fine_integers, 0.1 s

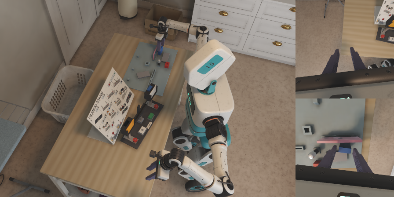R 217 -696 82, 0 0 -100, -54 -84 0, 57. L 429 428 381, 43 -8 -90, -20 -98 -1, 39. Base. Camera 507 923 1780, -7 -56 -83, -100 10 2
21718,-69606,8246,30134,-8784,6,5680,42930,42802,38062,30093,-3098,6881,3852,0,0,0

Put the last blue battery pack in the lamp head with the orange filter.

21744,-69619,8055,30134,-8784,6,1680,42926,42777,38053,30094,-3098,6879,3852,-20,0,0
